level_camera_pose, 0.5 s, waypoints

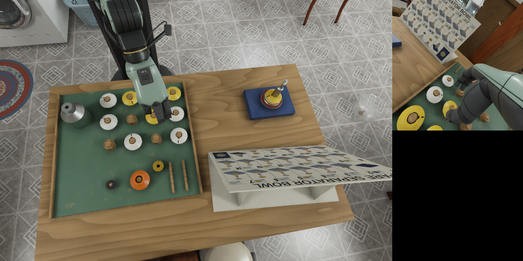R -80 600 308, 1 100 0, 35 0 -94, 68, tips 20 12 149, 31 99 150, 8 99 150, -13 49 80. Base. Camera 707, 6 94 35, 100 -6 0
R480650327501600500535500406068t500500500i500500500m500500500r500500500 B500500500

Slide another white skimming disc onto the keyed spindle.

R435661320500600500543500410067t499499500
